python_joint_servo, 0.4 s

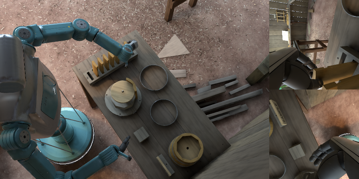R joints 29 40 -21 104 60 -86 156, 505 -230 231, 55 72 -42, -26 -33 -91, 29, tips 15 24 124, 21 69 125, 4 69 125. L joints 65 28 -80 60 22 -93 53, 545 383 153, -38 55 -74, -86 -50 8, 11, tips 15 -34 125, 21 -60 126, 4 -60 126. Torso joints 427. Base. Camera 498 -487 1683, 4 35 -94, 100 -8 2
right.servo_j([0.501, 0.699, -0.361, 1.817, 1.054, -1.502, 2.723])
right.gripper.move(0.029)
right.move_thumb(0.015, 0.024, 0.124)
right.move_index(0.021, 0.069, 0.125)
right.move_middle(0.004, 0.069, 0.125)
left.servo_j([1.129, 0.485, -1.400, 1.053, 0.391, -1.621, 0.918])
left.gripper.move(0.011)
left.move_thumb(0.015, -0.034, 0.125)
left.move_index(0.021, -0.060, 0.126)
left.move_middle(0.004, -0.060, 0.126)
torso.move(0.427)
base.move(0.000, 0.000, 0.000)

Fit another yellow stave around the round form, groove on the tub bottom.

right.servo_j([0.501, 0.700, -0.361, 1.818, 1.054, -1.502, 2.723])
right.gripper.move(0.030)
right.move_thumb(0.015, 0.024, 0.125)
right.move_index(0.022, 0.069, 0.125)
left.servo_j([1.181, 0.558, -1.372, 1.210, 0.407, -1.709, 0.865])
left.gripper.move(0.000)
left.move_thumb(0.016, -0.051, 0.119)
left.move_index(0.020, -0.047, 0.122)
left.move_middle(0.004, -0.054, 0.123)
